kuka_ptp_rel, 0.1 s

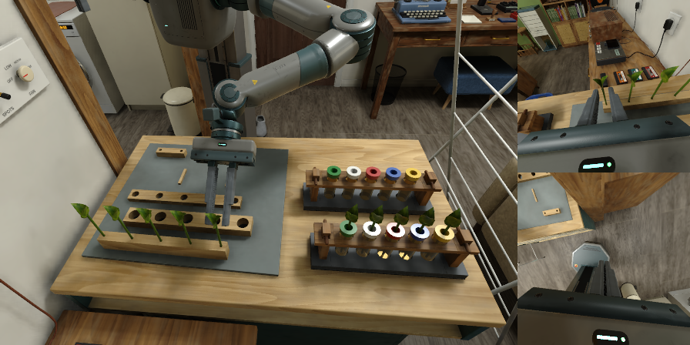R joints 127 38 -86 128 130 -93 92, 373 -141 1259, 0 0 -100, 0 -100 0, 2. L joints 76 68 -88 107 28 -58 -101, 736 500 1010, 78 24 -58, 31 -95 2, 23. Torso joints 749. Base. Camera 998 744 1485, -62 -33 -71, -43 90 -5

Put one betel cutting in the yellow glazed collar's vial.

R: GRIP(6.0)
L: PTP_REL {A1 0.04, A2 -0.03, A3 0.01, A4 -0.02, A5 0.19, A6 -0.04, A7 -0.07}
L: GRIP(19.9)
